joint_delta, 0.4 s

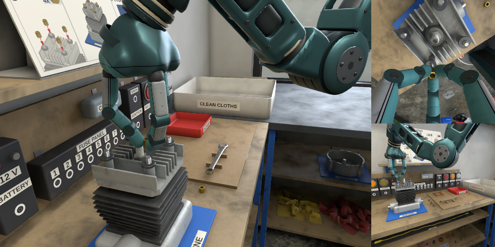R joints -60 27 105 -13 -93 -165, 337 397 1076, 0 0 -100, -76 -65 0, 7, tips 0 -12 152, 9 5 152, -11 6 152. Torso joints 813. Base. Camera 81 627 1231, 58 -72 -37, -79 -62 -4

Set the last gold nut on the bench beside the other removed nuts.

R552446617396402600507t500521488i475485481m526484480 B500500500
